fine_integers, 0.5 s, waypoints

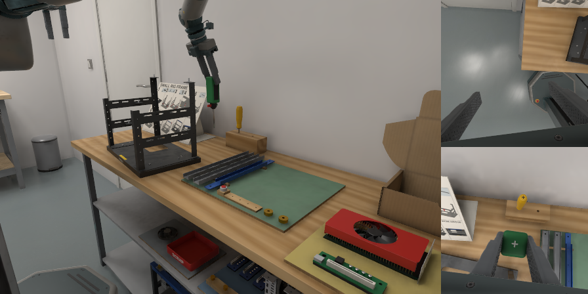R 678 -362 1116, 39 -10 -92, -24 -97 1, 42. L 473 398 1307, 0 0 -100, 0 -100 0, 128. Base. Camera -289 -1052 1219, 79 53 -31, 56 -83 0
67837,-36162,111623,30009,-3632,6233,4158,47254,39845,130657,-31404,-6,46,12800,0,0,0

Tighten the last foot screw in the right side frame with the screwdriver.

62679,-29545,111250,26740,-11684,5769,3160,47256,39938,130621,-31414,-6,26,12800,2,2,0
